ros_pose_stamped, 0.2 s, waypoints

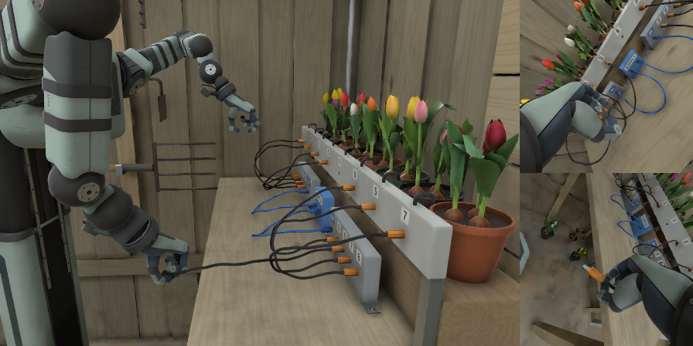R 344 -229 835, 5 -3 -100, 57 82 1, 0, tips 13 35 90, 16 41 92, 6 38 53, -8 36 47. L 412 258 1039, 0 1 -100, -100 0 0, 13, tips 14 -22 91, 14 -57 92, 5 -37 63, -8 -34 56. Base. Camera 570 -791 1198, -10 96 -26, 99 10 -1
right_pose: {position: {x: 0.3439, y: -0.2295, z: 0.8346}, orientation: {x: 0.301, y: 0.953, z: -0.006, w: 0.027}}
right_gripper: {position: 0.0000}
right_thumb: {thumb_x: 0.0131, thumb_y: 0.0354, thumb_z: 0.0901}
right_index: {index_x: 0.0162, index_y: 0.0412, index_z: 0.0917}
right_middle: {middle_x: 0.0057, middle_y: 0.0382, middle_z: 0.0528}
right_ring: {ring_x: -0.0084, ring_y: 0.0359, ring_z: 0.0466}
left_pose: {position: {x: 0.4123, y: 0.2576, z: 1.0391}, orientation: {x: -0.706, y: 0.708, z: 0.003, w: 0.003}}
left_gripper: {position: 0.0127}
left_thumb: {thumb_x: 0.0142, thumb_y: -0.0218, thumb_z: 0.0907}
left_index: {index_x: 0.0145, index_y: -0.0574, index_z: 0.0918}
left_middle: {middle_x: 0.0047, middle_y: -0.0366, middle_z: 0.0627}
left_ring: {ring_x: -0.0083, ring_y: -0.0337, ring_z: 0.0556}
base: {forward: 0.0000, left: 0.0000, turn_left: 0.000}

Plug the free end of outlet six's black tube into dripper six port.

right_pose: {position: {x: 0.3422, y: -0.2101, z: 0.8371}, orientation: {x: 0.326, y: 0.945, z: 0.005, w: -0.002}}
right_thumb: {thumb_x: 0.0191, thumb_y: 0.0574, thumb_z: 0.0731}
right_index: {index_x: 0.0222, index_y: 0.0202, index_z: 0.0717}
right_middle: {middle_x: 0.0057, middle_y: 0.0383, middle_z: 0.0529}
right_ring: {ring_x: -0.0084, ring_y: 0.0357, ring_z: 0.0468}
left_pose: {position: {x: 0.4122, y: 0.2574, z: 1.0392}, orientation: {x: -0.706, y: 0.708, z: 0.003, w: 0.003}}
left_gripper: {position: 0.0129}
left_thumb: {thumb_x: 0.0144, thumb_y: -0.0215, thumb_z: 0.0907}
left_index: {index_x: 0.0145, index_y: -0.0570, index_z: 0.0918}
left_middle: {middle_x: 0.0047, middle_y: -0.0367, middle_z: 0.0629}
left_ring: {ring_x: -0.0083, ring_y: -0.0337, ring_z: 0.0557}
